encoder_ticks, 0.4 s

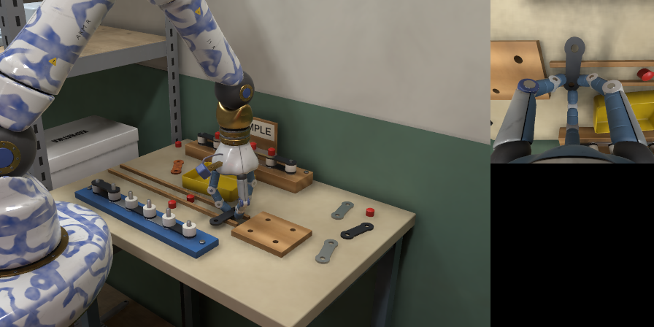R joints 17 33 4 114 -3 33 -70, 471 -99 19, 1 0 -100, 51 86 1, 20, tips 0 -19 146, 14 10 146, -15 10 145. Torso joints 516. Base. Camera -257 -718 536, 71 58 -40, 63 -77 0
2240,2420,2092,3346,2011,2421,1251,20,0,-19,146,14,10,146,-15,10,145,516,0,0,2048

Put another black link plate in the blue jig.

2234,2391,2089,3354,2018,2441,1272,5,0,-10,142,5,0,140,-7,4,141,516,0,0,2048
